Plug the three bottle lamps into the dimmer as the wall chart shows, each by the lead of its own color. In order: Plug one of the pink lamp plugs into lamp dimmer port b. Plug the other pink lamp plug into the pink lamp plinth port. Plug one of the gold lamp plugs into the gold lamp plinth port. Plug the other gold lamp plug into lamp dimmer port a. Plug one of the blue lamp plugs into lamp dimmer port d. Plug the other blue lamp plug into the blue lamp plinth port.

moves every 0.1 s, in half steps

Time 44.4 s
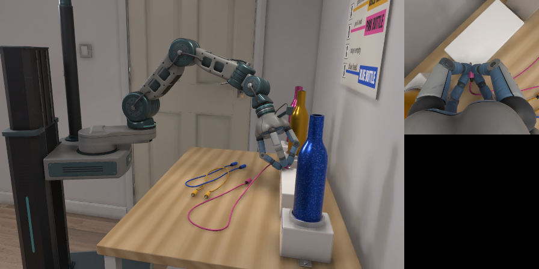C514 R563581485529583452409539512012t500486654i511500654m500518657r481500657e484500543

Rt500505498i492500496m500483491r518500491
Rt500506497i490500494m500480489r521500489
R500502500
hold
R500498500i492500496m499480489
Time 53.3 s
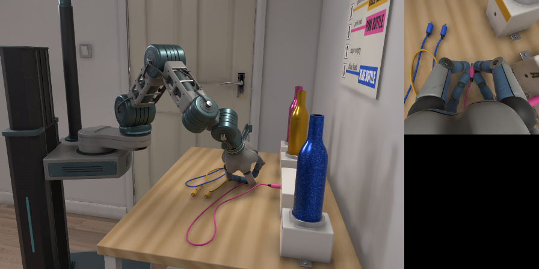C514 R537596497535576554530545416018t500482658i519500657m500519656r482500657e472506491

R501504502t500502498i496500497m500495499r503500498
Rt500502498i496500497
R501502502m500495498r504500498
R500500500
R500498500
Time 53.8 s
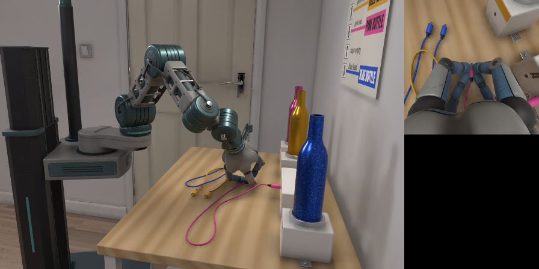C514 R537597497535576554530546416015t500484656i515500655m500518656r482500656e472506491

R500496500
R500492500
R501486497
R501480494
R501470487
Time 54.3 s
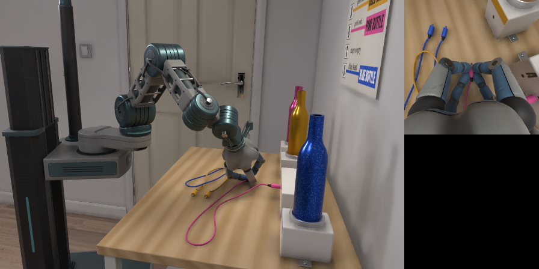C514 R538594496535576554530546416015t500484656i515500655m500518656r481500656e471506491

R500460483
R500458476
R501462473
R502476482
R500492493
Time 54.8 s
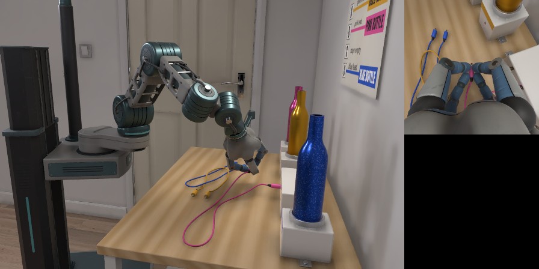C514 R538585491535577554530545416015t500484656i515500655m500518656r481500656e469505488

hold
hold
hold
hold
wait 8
R513488501500528500500
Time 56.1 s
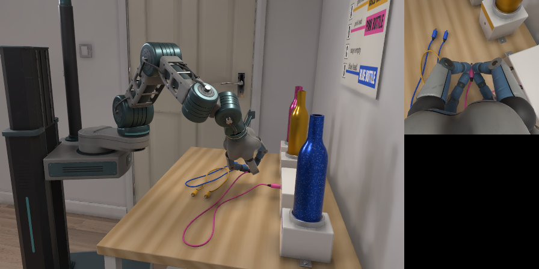C514 R538585491535576554530546416015t500484656i515500655m500518656r481500656e469505488

R524478500500554500500
R526474502500568500500e473446588
R523480499500570500500
R523482499498572501500
R522482500498572501500
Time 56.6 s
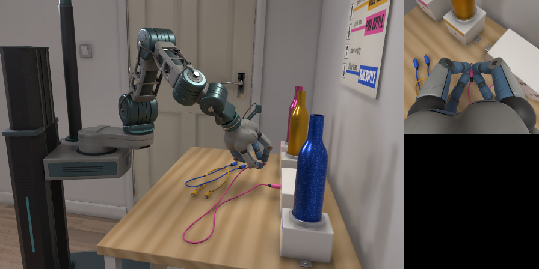C514 R545580490559576528481546414015t500484656i515500654m500518656r481500656e463493508

R522482500497570499500
R523484499497570499500
R525484498498572501500
R526486499499572503500
R525488498501572504500
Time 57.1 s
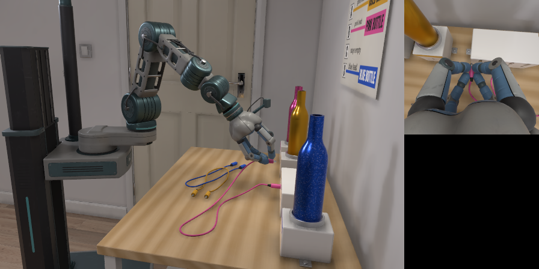C514 R550576488564576492437546438015t500484656i515500654m500518656r481500656e461488531

R528488495499572506500
R533490495500572507500
R534494496503570508500
R537496494506570508500
R539500493506566508500
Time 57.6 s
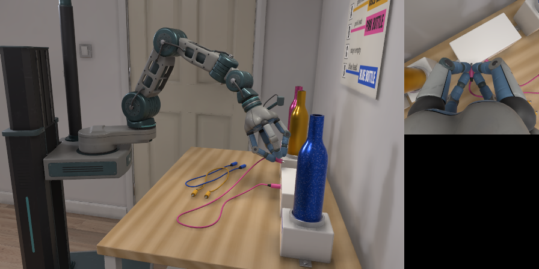C514 R557574486543580459410542489015t500484656i515500654m500518656r481500656e473493543

R533514499503542505500
R524526503501516502500
R511522502
R504514502500500500500
R501510502
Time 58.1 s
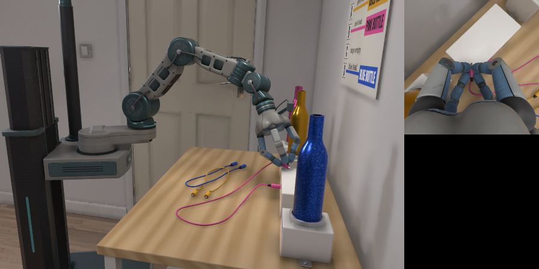C514 R563578485530583452409540512015t500484656i515500654m500518656r481500656e483499543

R500506500
hold
hold
hold
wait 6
R500502500
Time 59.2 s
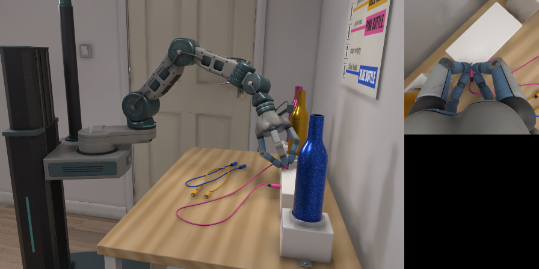C514 R563579485530583452409539512015t500484656i515500654m500518656r481500656e483500543

R500504500t500499500i502500501m500497499r503500499
Rt500497501i504500502m500500501r500500501
R500504500t500495502i505500503m500502501r498500501
R500506500i504500502m500503501
R500508500
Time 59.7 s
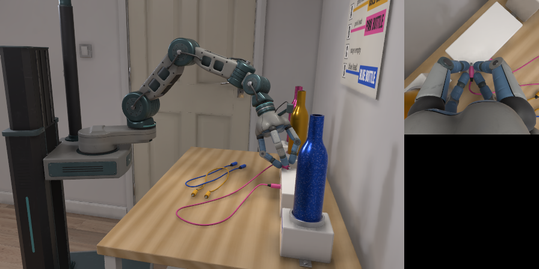C514 R563579485530583452409540512020t500480657i519500657m500519657r480500657e483500543

hold
R499506498t500505500i496500500
Rt500505498i494500497m500493497r507500497
R499502498t500510495i484500492m500483492r517500492
Rt500514491i477500486m500474485r527500485
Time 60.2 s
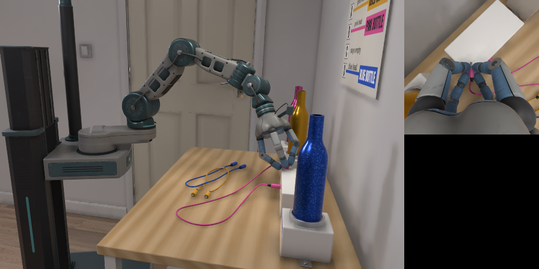C514 R563581485530583453409539512014t500486655i513500654m500519657r481500657e483500543

Rt500513492i479500486m500473483r528500483
Ri485500490
Rm500475484
R500502500
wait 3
R500498500
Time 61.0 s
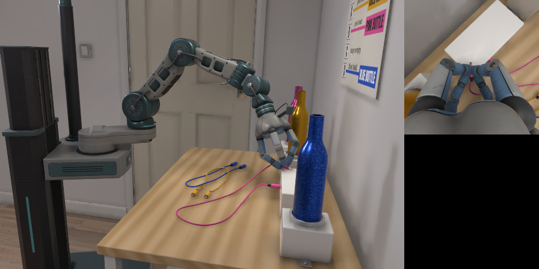C514 R563580485530583452409540512009t500489653i507500651m500517656r481500657e483500543

R500494500
R498484501m500475485
R495476506
R482480524500498500500
R466492542500494500500
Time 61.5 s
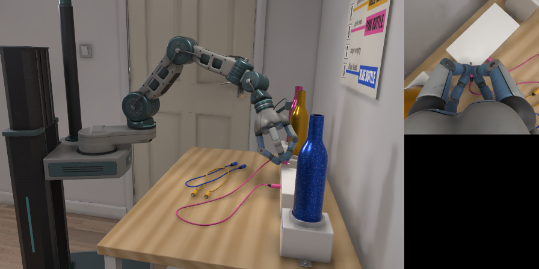C514 R561577487530583453409540512009t500489653i507500651m500517656r482500657e481498545

R452498561499482498500
R448504576496470498500
R465508594496460498500
R489512604498454497500
R509512605498452497500
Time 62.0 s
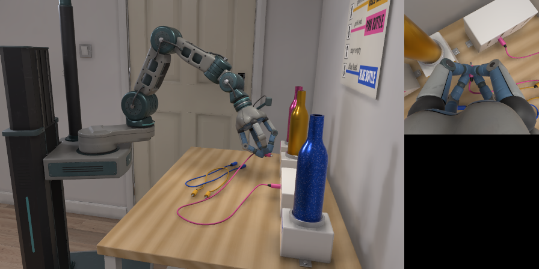C514 R552578508544581461410542485009t500489653i507500651m500517656r482500657e465489555

R518510604498450497500
R523510605498450497500
R523510605499454496500m499475485
R525510604499462496500m499475485r528499483
R526510606501470497500m499475485r528499483
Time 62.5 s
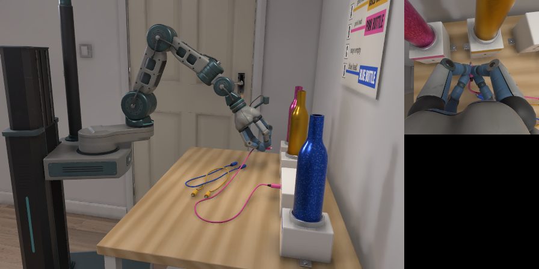C514 R558580536560578481426544450009t500489653i507500651m500517656r482500657e462488560

R524512607500482500500m499475485r528499483
R524514600m499475485r528499483
R519530581m499475485r528499483
R515544555m499475485
R519540524m499475485
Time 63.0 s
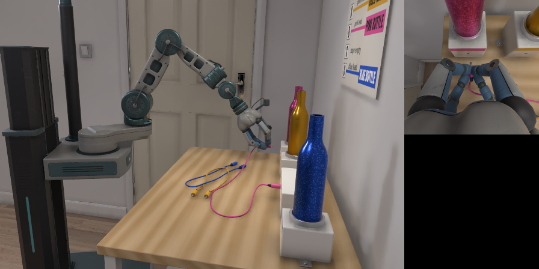C514 R564587559561578485430544444009t500489653i507500651m500517656r482500657e468491570

R521526503m499475485r528499482
R515514497m499475485r528499482
Rm499475485r528499482
R500500500m499475485r528499482
Rm499475485r528499482
Rm499475485r528499482
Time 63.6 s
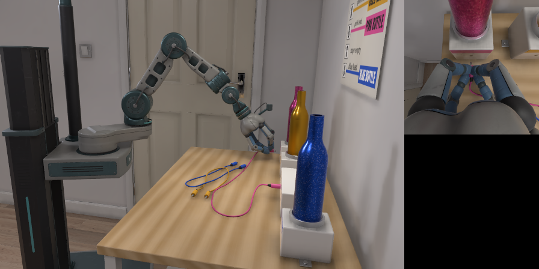C514 R567591560561578485430544444009t500489653i507500651m500517656r482500657e472494570

Rm499475485r528499482
Rm499475485r528499482
R508500497m499475485r528499482
R514498495m499475485r528499482
R517498493m499475485r528499482
R517498496m499475485r528499482
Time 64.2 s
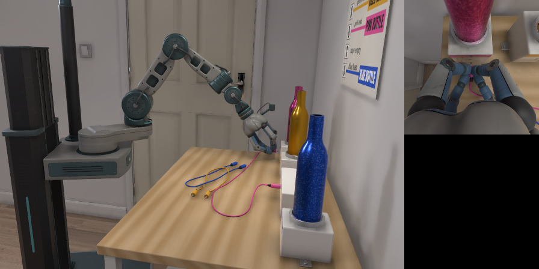C514 R569591558561578485430544444009t500489653i507500651m500517656r482500657e473495569

R513500498m499475485r528499482
R511500498m499476485r528499482
R510500500m500475484r527500483
R513500501
R516500502
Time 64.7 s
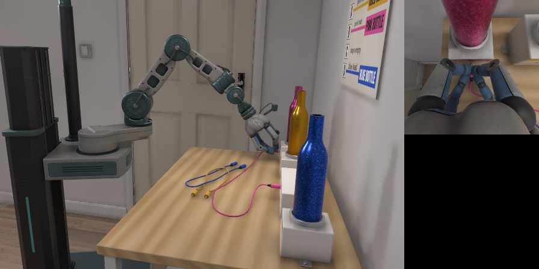C514 R571591558560578485429544444009t500489653i507500651m500517656r482500657e475496569

R518498502501498497500
R520498501499498496500
R520498501499498491500
R519498499498500489500
R513500498499500491500
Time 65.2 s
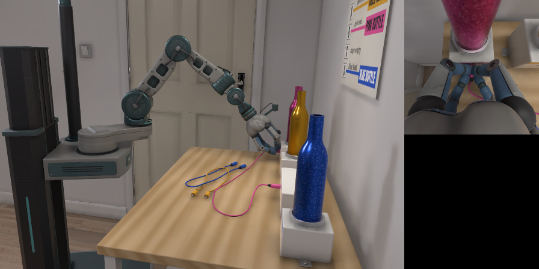C514 R573591558563576484431546443009t500489653i507500651m500517656r482500656e476496569

R513498498
hold
hold
R507498500
R501498502
R498498504
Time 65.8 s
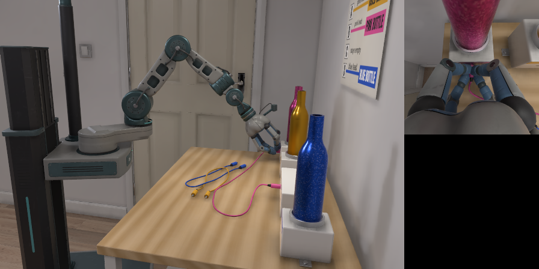C514 R573591558564575485432547443009t500489653i507500651m500517656r482500656e475496569

R495498503
hold
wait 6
Rt500506496i489500493m500478487r523500486
Rt500500499i498500499m500487494r515500493
Rt500494502i507500503m500496498r506500497
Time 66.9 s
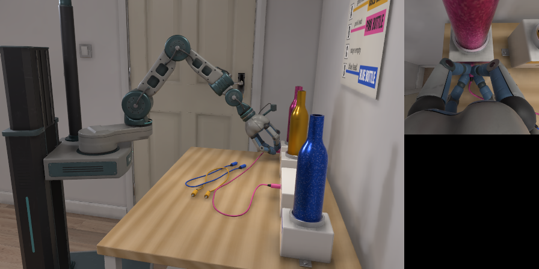C514 R573591558565575484432547443010t500488653i507500651m500517656r481500657e475496569

Rt500493503i510500504m500499500r503500499
hold
Rt500502499i494500496m500486493r515500492
Rt500510495i482500489m500476486r525500485
Rt500508496i485500492m500479488r521500488
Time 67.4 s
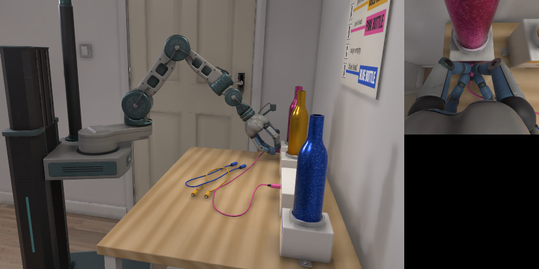C514 R572591559565575485432547443011t500488653i509500651m500518656r482500656e475496570

Rt500507497i488500494m500477487r523500487
Rt500508496i487500492m500475485r525500485
Rt500510495i485500491m500474484r527500484
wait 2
Rt500504497i493500495m500481489r519500489
Rt500498501i502500501m500490495r510500495
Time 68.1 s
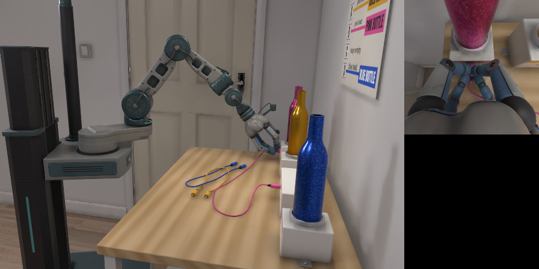C514 R572591559565575485432547443010t500489653i507500651m500518656r482500656e475496570

Rt500492503i510500504m500498499r502500499
Rt500493503m500498499
Rt500499501i502500501m500493497r507500497
Rt500507497i488500494m500482491r519500490
Rt500513492i477500486m500472483r528500482
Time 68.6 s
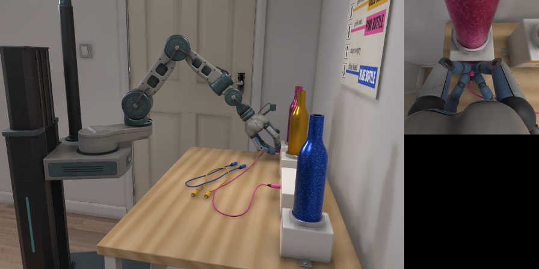C514 R572591559565574485432547443013t500486654i512500653m500518656r482500657e475496570

Rt500512493i481500488r527500483
Rt500504498i492500495m500481489r519500489
Rt500497502i502500501m500490495r510500495
Rt500492503i510500504m500499499r502500499
Rt500493503i509500504m500498499
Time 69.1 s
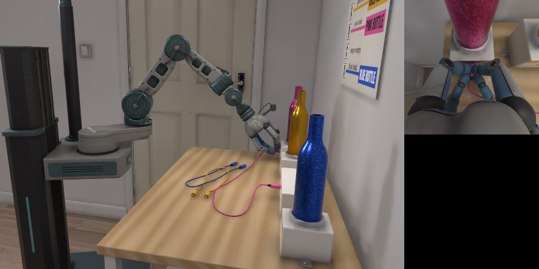C514 R572591559565575485432547443012t500487654i509500652m500518656r482500657e475496570

Rt500499501i502500501m500493497r507500497
Rt500507496i487500493m500481490r519500490
Rt500513492i477500486m500472483r528500483
Rt500512493i481500488
Rt500504498i493500496m500481489r519500489
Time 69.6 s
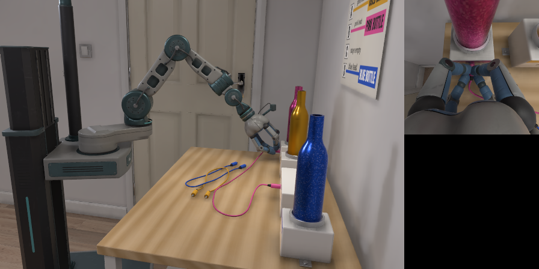C514 R572591559565575485432547443009t500489652i507500651m500517656r482500656e475496570

Rt500497502i502500501m500490495r510500495
Rt500492504i510500505m500499499r502500499
Rm500498499
Rt500499501i502500501m500493497r507500497
Rt500507496i487500493m500481490r519500490
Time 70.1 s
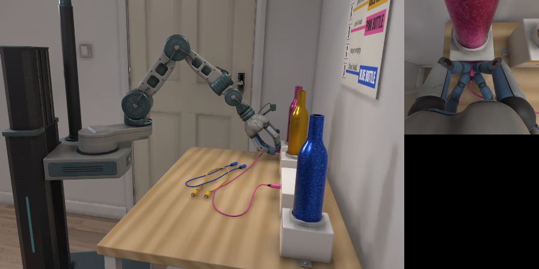C514 R572591559565575485432547443016t500484655i515500655m500519657r481500657e475496570

Rt500514492i477500485m500472483r528500483
Rt500512493i481500488
Rt500504498i493500495m500481489r519500489
Rt500497502i502500501m500490495r510500495
Rt500492504i510500505m500499499r502500499
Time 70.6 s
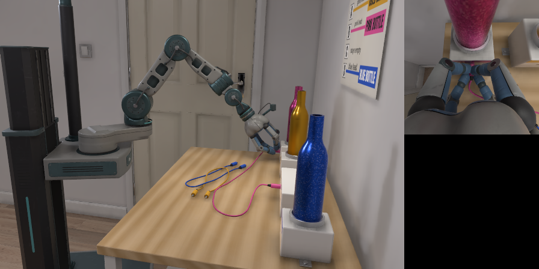C514 R572591559565575485432547443012t500487654i509500652m500518656r482500657e475496570

hold
Rt500499501i502500501m500493497r507500497
Rt500507496i487500493m500481490r519500490
Rt500514492i477500485m500472483r528500483
Rt500512493i481500488
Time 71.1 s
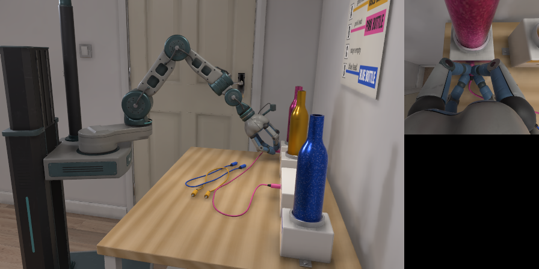C514 R572591559565575485432547443009t500489652i508500651m500517656r482500656e475496570

Rt500504498i493500496m500481490r519500489
Rt500497502i502500501m500490495r510500495
Rt500492504i510500505m500499500r502500499
Rt500493503r502500499
Rt500497501i504500502m500495498r505500498
Rt500506497i489500494m500484491r517500491
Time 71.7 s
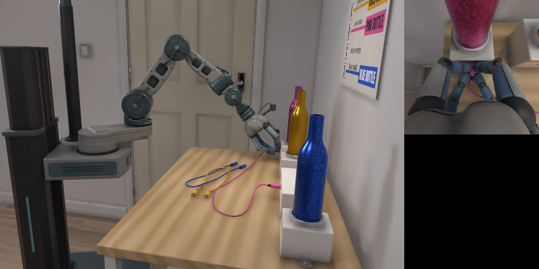C514 R572590559565575485432547443016t500484655i516500655m500519657r481500657e475496570

Rt500513493i478500487m500474484r526500484
Rt500513492i479500487m500473483r527500483
Rt500507496i488500492m500477486r523500486
Rt500501500i497500498m500486493r515500493
Rt500503499i493500496m500482490r519500490
R502500499t500499500i498500499m500488493r513500493
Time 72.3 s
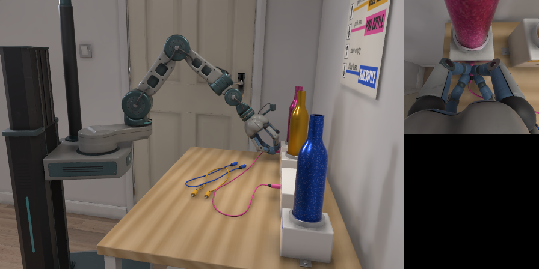C514 R572591559565575485432547443010t500488653i508500651m500518656r482500656e475496570

R503500498t500492502i509500503m500499498r501500498
Rt500486504i517500506m500507501r493500501
R499500498m500508502r492500502
R497498499t500489504m500508502r493500501
R498496501t500490504i508500503m500504501r496500501
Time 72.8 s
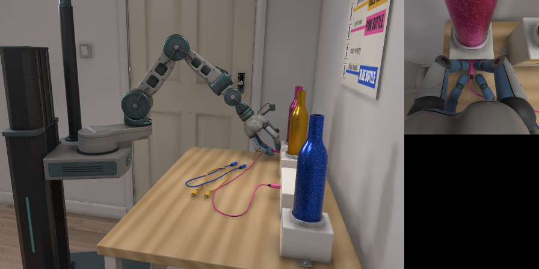C514 R571590559565575485432547443029t500478655i521500656m500526658r474500657e474495570

R496494501t500491504i508500503m500501500r499500500
R489490502t500491504i508500503
R481482503t500492503
R471474503i502500500
R456468496t500501499i498500499
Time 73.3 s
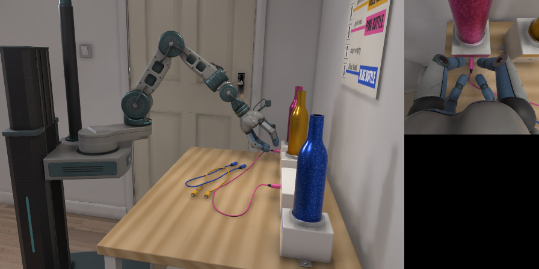C514 R566586559565574485433547443039t500469660i529500658m500526657r473500658e469492570

R444466482500502500500t500504498i497500499
R433472451501516502500t500505498
R429480420501534504500
R433490401501550504500
R436494396501560504500
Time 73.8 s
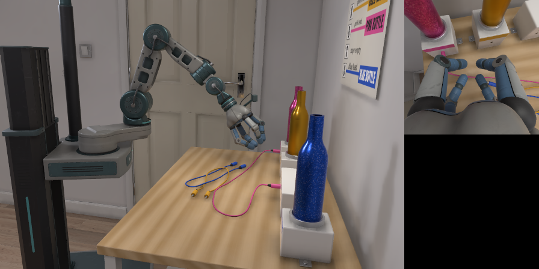C514 R549580542558575469420547463033t500474657i527500658m500526657r473500658e456487569

R440498401501566504500
R441498407502568503500
R442502411502568503500
R444504415501566502500e528518505
R448506424499562503500e527534518
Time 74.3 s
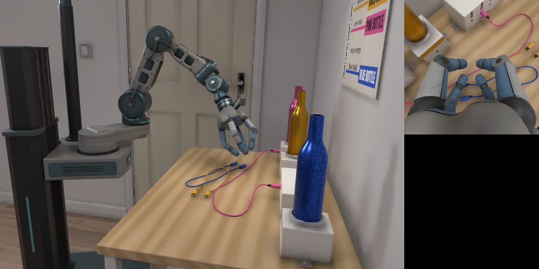C514 R535580520534577446411545510033t500474657i527500658m500526657r473500658e459488570

R449506433499556503500e520552523
R446508431501556502500e517566510
R436512420501560502500e517576493
R430516412501562502500e525578476
R430514415500558500500e527562465
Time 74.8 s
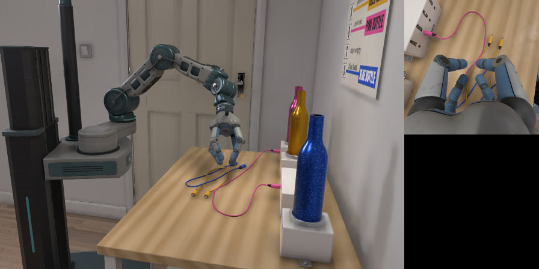C514 R518583498499579439430543557033t500474657i527500658m500526657r473500658e463504570

R438512423500546500500
R451510439500528500500
R467506459498514501500
R485502481
R497502495500502500500
